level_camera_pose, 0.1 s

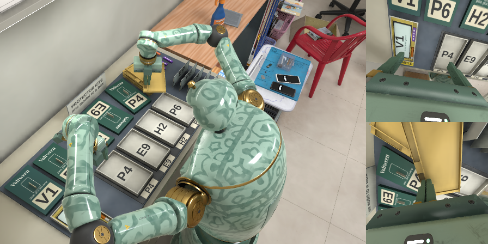R -50 964 966, 0 100 0, 100 0 9, 1. L -189 900 495, 4 100 -2, 50 0 87, 110. Base. Camera 1898, 8 78 62, 99 -11 0
R488741492500600500600500509001 L453725374504600498550500587110 B500500500

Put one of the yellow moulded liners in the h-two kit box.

R488741489500600500600500492000
